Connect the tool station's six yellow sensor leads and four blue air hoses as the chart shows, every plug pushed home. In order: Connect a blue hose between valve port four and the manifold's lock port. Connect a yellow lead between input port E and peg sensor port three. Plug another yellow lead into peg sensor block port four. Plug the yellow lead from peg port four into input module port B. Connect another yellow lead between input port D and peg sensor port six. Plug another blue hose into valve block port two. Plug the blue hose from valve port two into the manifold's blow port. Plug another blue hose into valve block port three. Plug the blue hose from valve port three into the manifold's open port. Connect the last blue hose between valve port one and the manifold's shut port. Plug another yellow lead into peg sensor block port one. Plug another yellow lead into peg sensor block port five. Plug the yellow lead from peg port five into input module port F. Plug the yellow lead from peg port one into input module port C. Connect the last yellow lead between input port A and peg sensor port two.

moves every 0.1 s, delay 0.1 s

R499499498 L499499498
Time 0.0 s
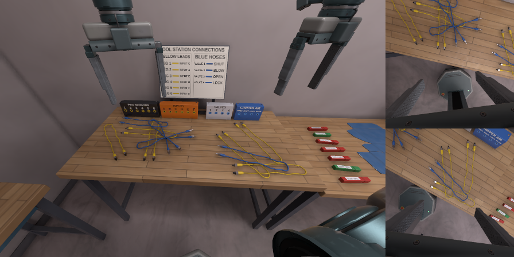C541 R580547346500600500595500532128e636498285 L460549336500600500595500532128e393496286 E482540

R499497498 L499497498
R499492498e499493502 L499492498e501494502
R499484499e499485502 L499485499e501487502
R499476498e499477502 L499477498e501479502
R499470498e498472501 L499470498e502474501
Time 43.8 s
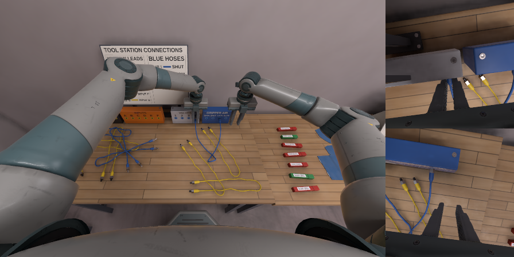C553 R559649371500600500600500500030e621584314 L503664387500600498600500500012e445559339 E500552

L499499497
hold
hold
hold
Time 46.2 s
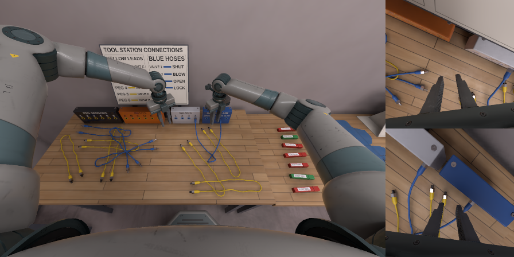C553 R532657380501600500586500551030e598586326 L460649370501600500584500554030e399538329 E500552

L500500499
hold
hold
hold
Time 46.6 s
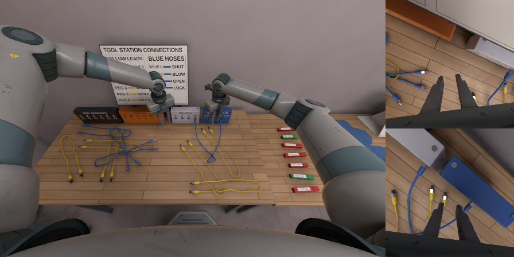C553 R532657380500600500586500551030e597586326 L460650370500600500584500554030e399538329 E500552

R497511493
R495524487
R493536485
R494539487
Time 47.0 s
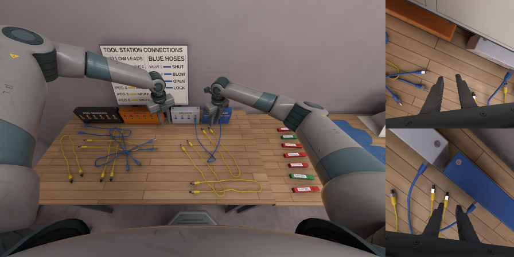C553 R530664377500600500586500551030e597590324 L460650370500600500584500554030e399538329 E500552

R496537491
R498531495
R499520497e495508498
hold
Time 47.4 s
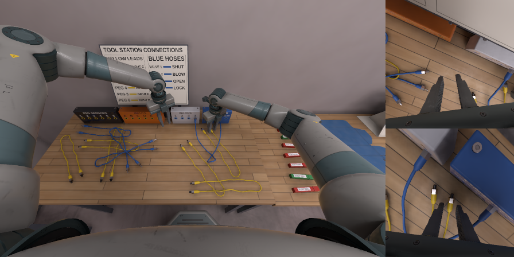C553 R529675375500600500586500551030e595596322 L460650370500600500584500554030e399538329 E500552

hold
R501500499
hold
hold
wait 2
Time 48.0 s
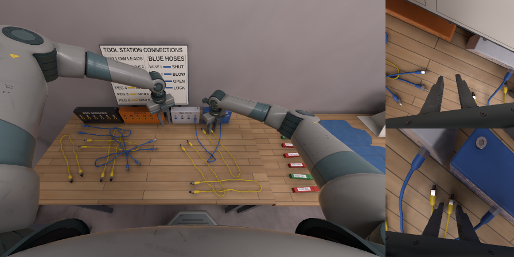C553 R530676375500600500586500551030e595595323 L460650370500600500584500554030e399538329 E500552

hold
R501499499
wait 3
R500499499500501500470
hold
hold
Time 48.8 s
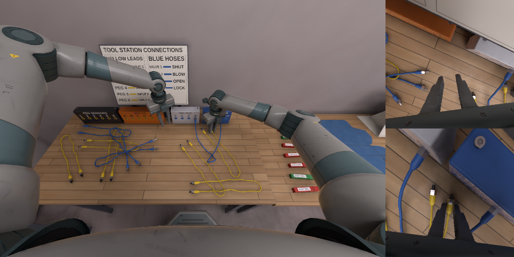C553 R530676375500600500586500551012e595595322 L460650370500600500584500554030e399538329 E500552

hold
R500496499
R500484499
R501467498 L501499499
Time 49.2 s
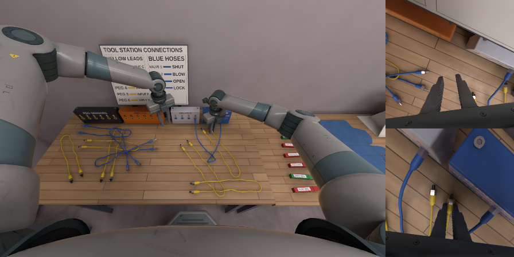C553 R530675375500600500586500550012e595595323 L460650370500600500584500554030e399538329 E500552

R507448496500502500500 L508500499
R517437493500505500500 L519501500
R536445487500511500500e537474493 L541504501
R554460482499517501500e549480482 L561507503
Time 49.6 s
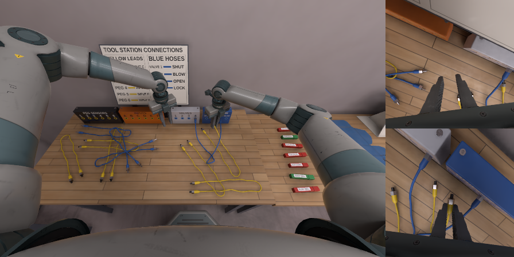C553 R535657374500600501589499546012e604587323 L466650370500600500584500554030e404539331 E500552

R567476478499522501500e556487472 L576510503
R573485476499524500500e557491466 L582511503
R573490476499524500500e555493462 L583511503
R570491476499523500500e550492462 L579510503
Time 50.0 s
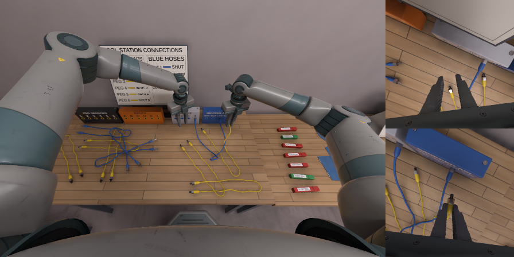C553 R557650367500600501598500521012e622583312 L491654372499600499584501554030e425544337 E500552

R559492479499520500500e541492466 L567508503
R546494483499516499500 L552507502
R527496490 L532504501
R512497495
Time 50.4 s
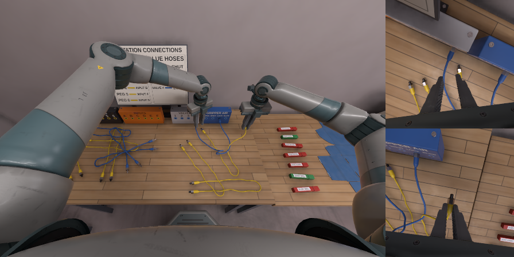C553 R574649361499600500600501501012e634581302 L510657373499600499584501554030e443550338 E500552

hold
hold
hold
hold
